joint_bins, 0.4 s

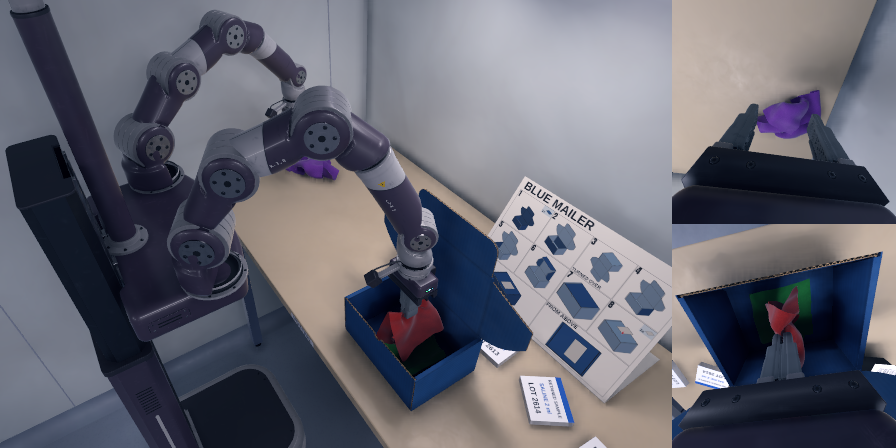R joints 31 28 23 99 0 29 -31, 392 -388 145, 0 0 -100, 0 100 0, 2. L joints 17 45 13 79 0 43 -17, 514 325 146, -1 0 -100, 1 100 0, 70. Torso joints 805. Base. Camera -64 -870 951, 38 65 -66, 85 -53 -3

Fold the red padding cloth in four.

135 111 112 125 128 163 121 0 128 128 128 128 128 128 128 189 128 128 128 128
